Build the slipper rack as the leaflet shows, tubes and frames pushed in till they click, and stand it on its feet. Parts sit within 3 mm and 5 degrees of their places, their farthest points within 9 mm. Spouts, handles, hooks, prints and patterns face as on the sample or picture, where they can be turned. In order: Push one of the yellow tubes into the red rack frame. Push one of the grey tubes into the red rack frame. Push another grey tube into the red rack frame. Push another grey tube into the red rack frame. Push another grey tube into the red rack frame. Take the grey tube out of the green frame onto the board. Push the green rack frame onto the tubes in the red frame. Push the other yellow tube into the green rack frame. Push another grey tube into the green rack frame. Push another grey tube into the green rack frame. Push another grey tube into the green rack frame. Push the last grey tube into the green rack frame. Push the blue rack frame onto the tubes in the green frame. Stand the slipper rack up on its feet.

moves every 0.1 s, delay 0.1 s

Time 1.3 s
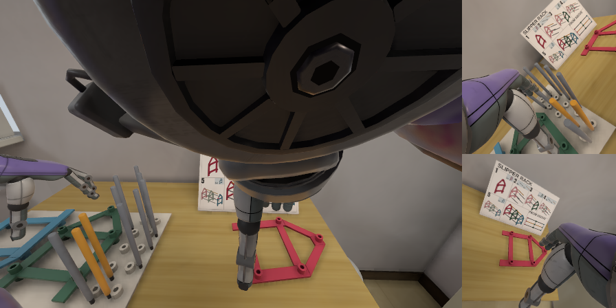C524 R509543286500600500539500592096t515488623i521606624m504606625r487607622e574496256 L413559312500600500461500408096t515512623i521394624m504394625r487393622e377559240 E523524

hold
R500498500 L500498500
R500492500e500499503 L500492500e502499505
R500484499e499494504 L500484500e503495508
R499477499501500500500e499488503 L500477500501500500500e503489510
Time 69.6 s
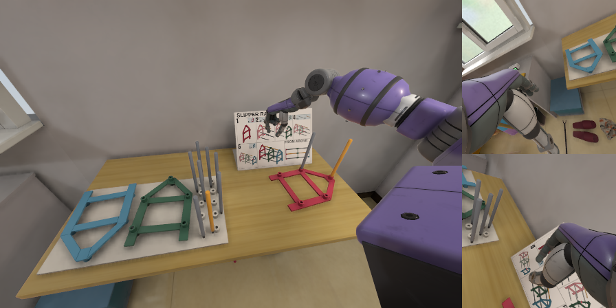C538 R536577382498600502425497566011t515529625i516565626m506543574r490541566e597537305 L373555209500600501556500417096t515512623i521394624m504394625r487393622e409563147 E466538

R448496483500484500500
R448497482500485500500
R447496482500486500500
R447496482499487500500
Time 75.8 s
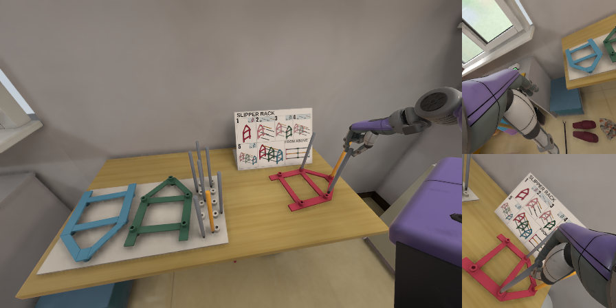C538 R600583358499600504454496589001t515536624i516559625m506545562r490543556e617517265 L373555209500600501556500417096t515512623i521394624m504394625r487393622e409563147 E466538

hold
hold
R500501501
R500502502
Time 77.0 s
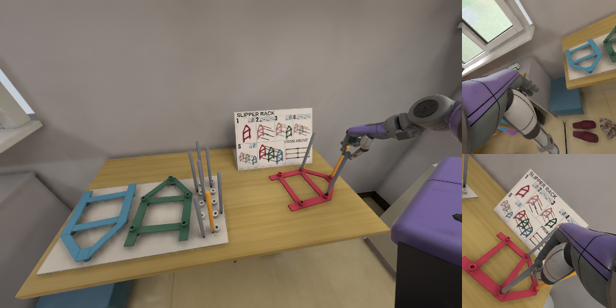C538 R600587359499600504454496589001t515536624i516559625m506545562r490543556e617518267 L373555209500600501556500417096t515512623i521394624m504394625r487393622e409563147 E466538

R500505500
R500505499t502510497i502488496
R501505498
R501506498
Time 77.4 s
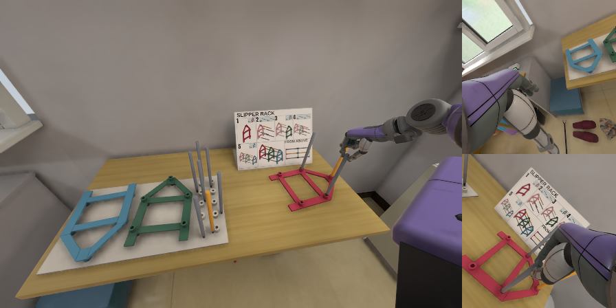C538 R600589359499600504454496589001t516536624i516559625m506545562r490543556e617519267 L373555209500600501556500417096t515512623i521394624m504394625r487393622e409563147 E466538

R501504499
R501502499
hold
hold
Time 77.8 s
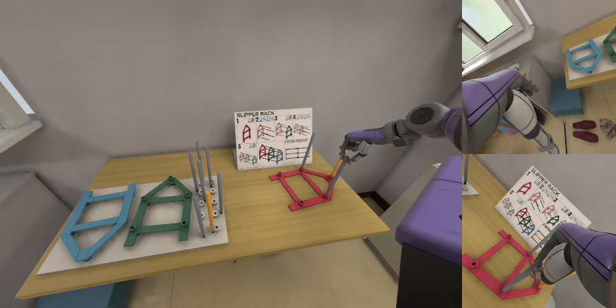C538 R600590359499600504454496589001t516536624i516559625m506545562r490543556e617519267 L373555209500600501556500417096t515512623i521394624m504394625r487393622e409563147 E466538

hold
R500501500t502516494i502483493m500500501
R500503500t503525490i504475489r500500501
R500505500t503527488i505474487
R500507499i505474487
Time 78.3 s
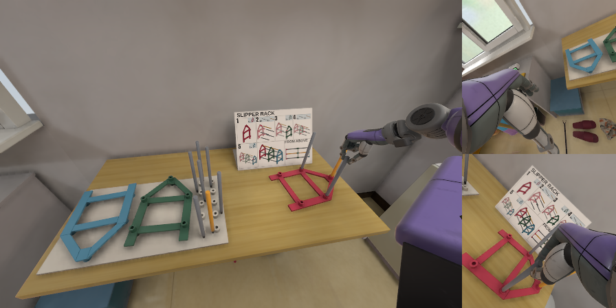C538 R601591359499600504454496589000t516536624i516558625m506545563r490543556e617520267 L373555209500600501556500417096t515512623i521394624m504394625r487393622e409563147 E466538

R500509499r500500499
R500510499i505474488
R500512499
R500514499499499500500
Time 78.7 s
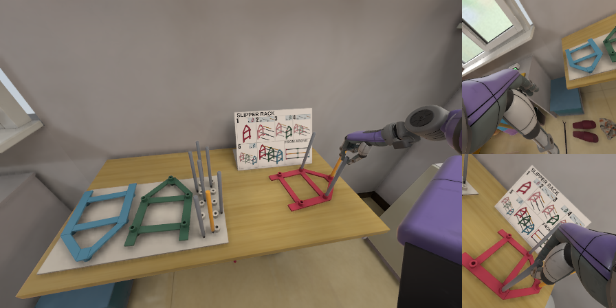C538 R601592359499600505455495589000t515537624i516558625m506545563r490543556e617520267 L373555209500600501556500417096t515512623i521394624m504394625r487393622e409563147 E466538

R500514499
R499510499t504520491i504480490m500500499
R500505499
R500505499t501496503i499504503m500498511r500497511
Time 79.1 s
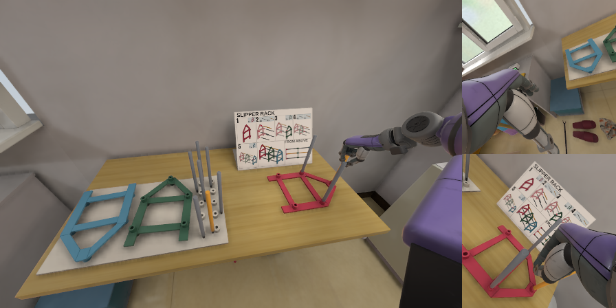C538 R601596358499600504454496589000t514543622i517552623m506545563r490543556e617522267 L373555209500600501556500417096t515512623i521394624m504394625r487393622e409563147 E466538

Rt501499502i499502502
Rt501500502i500500502
Ri501496500
Rt501500500i501497500
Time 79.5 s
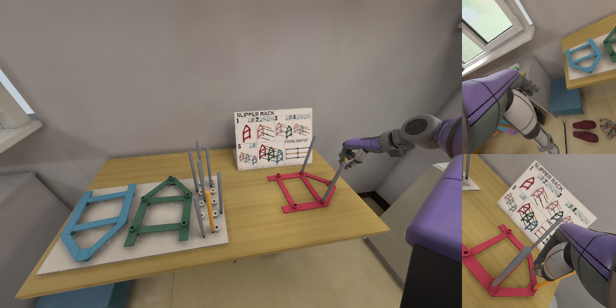C538 R601597358498600504454496589000t514541624i516555626m506543574r490540566e617522268 L373555209500600501556500417096t515512623i521394624m504394625r487393622e409563147 E466538

Rt501495500i500502500
Rt501490500i498512501
Rt500488500i498512500
Ri498514500
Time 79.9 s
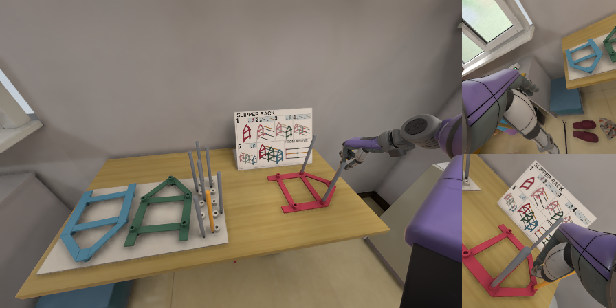C538 R601597358499600504454496589000t515537625i517554626m506543574r490540566e617522268 L373555209500600501556500417096t515512623i521394624m504394625r487393622e409563147 E466538

hold
Ri500502499
Ri500499499
hold
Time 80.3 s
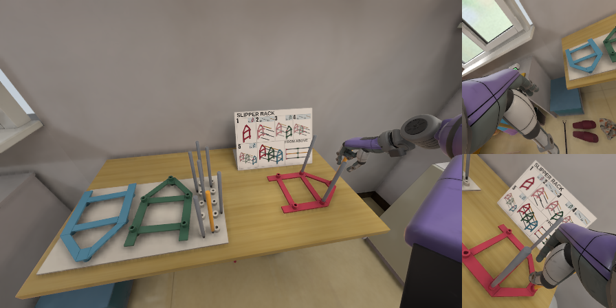C538 R601597358499600504454496589011t515528625i515566626m507543574r490540566e617522268 L373555209500600501556500417096t515512623i521394624m504394625r487393622e409563147 E466538

hold
R500498500
R500492500
R499483500
R497473499
